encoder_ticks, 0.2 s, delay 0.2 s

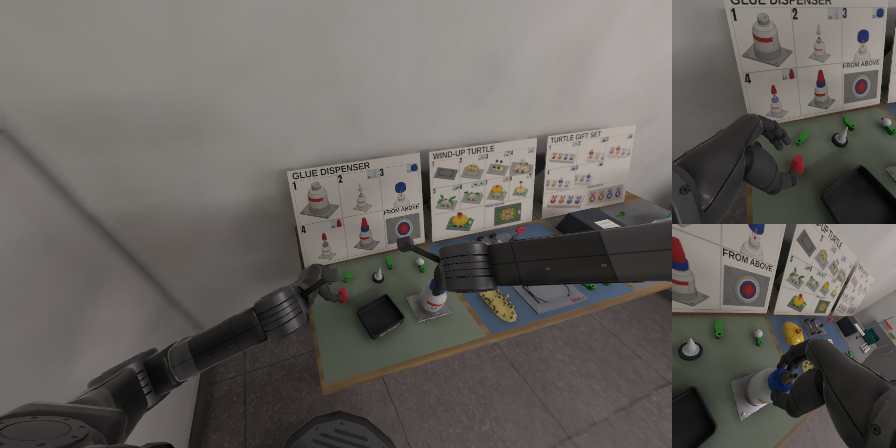R joints 115 32 -128 121 -124 74 -59, 453 -153 103, 0 0 -100, 92 -39 0, 30, tips 15 25 124, 24 70 125, 6 69 124, -10 43 56, -22 42 51. L joints 21 35 -45 134 2 -84 99, 414 100 65, 29 -50 -81, -86 -51 0, 39, tips 15 -20 124, 24 -74 126, 6 -73 125, -10 -41 66, -22 -39 60. Torso joints 265. Base. Camera 106 19 581, 72 17 -67, 22 -98 -1
3351,2408,597,3430,635,2893,1380,30,15,25,124,24,70,125,6,69,124,-10,43,56,-22,42,51,2284,2448,1541,3574,2068,1096,3180,39,15,-20,124,24,-74,126,6,-73,125,-10,-41,66,-22,-39,60,265,0,0,2048

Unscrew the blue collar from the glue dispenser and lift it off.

3396,2571,522,3421,602,2461,763,15,18,54,113,22,55,121,6,56,119,-10,43,56,-22,42,51,2284,2448,1541,3573,2067,1097,3180,39,15,-20,124,24,-74,126,6,-74,125,-10,-41,66,-21,-39,60,265,0,0,2048
